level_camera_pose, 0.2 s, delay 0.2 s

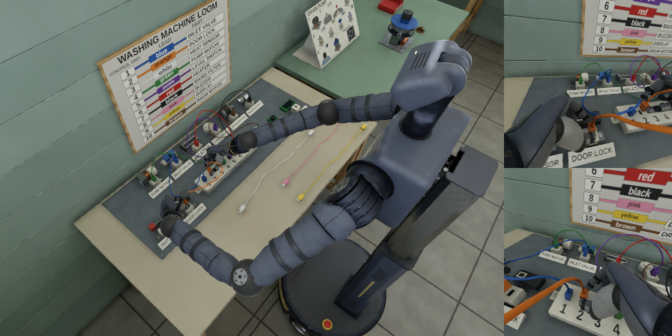R -138 1121 798, -32 87 -37, -76 0 65, 5, tips 15 33 124, 16 60 125, 6 45 63, -11 42 56, -22 42 50. L -224 1116 639, 41 76 51, 83 -7 -56, 5, tips 12 -32 124, 16 -60 126, 7 -45 62, -10 -44 56, -22 -42 51. Base. Camera 1194, 2 81 58, 100 -3 0
R465780449468587463424500565005t500500500i500500500m500500500r500500500l500500500 L444779410541576551583493444005t500500500i500500500m500500500r500500500l500500500 B500500500

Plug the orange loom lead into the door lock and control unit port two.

R465781449468587463424500565000t502519494i503482493m500499500l501500501 L444780410541576551583493444000t503490497i502510497r500501500
